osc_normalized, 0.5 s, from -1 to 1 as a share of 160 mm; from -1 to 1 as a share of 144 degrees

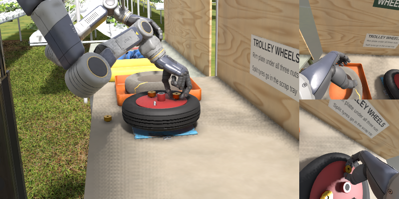R 497 -68 107, 0 1 -100, 97 -22 0, 19, tips 15 30 124, 23 64 125, 6 63 124, -10 42 56, -22 42 51. L 460 311 242, 23 -64 -73, -96 -27 -6, 65, tips 15 -7 124, 21 -87 125, 4 -87 126, -13 -87 122, -28 -89 109. Base. Camera 291 -1253 457, 9 95 -29, 99 -11 -3

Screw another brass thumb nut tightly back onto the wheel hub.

[0.002, 0.005, 0.002, -0.001, -0.001, -0.100, 0.48, -0.027, -0.203, 0.076, 0.015, 0.123, 0.035, 0.004, 0.101, 0.035, 0.000, -0.008, 0.008, 0.000, 0.000, 0.000, 0.001, 0.005, -0.002, 0.000, 0.000, 0.000, -0.35, 0.000, 0.000, 0.000, 0.000, 0.000, 0.000, 0.000, 0.000, 0.000, 0.000, 0.000, 0.000, 0.000, 0.000, 0.000, 0.000, 0.000, 0.000]
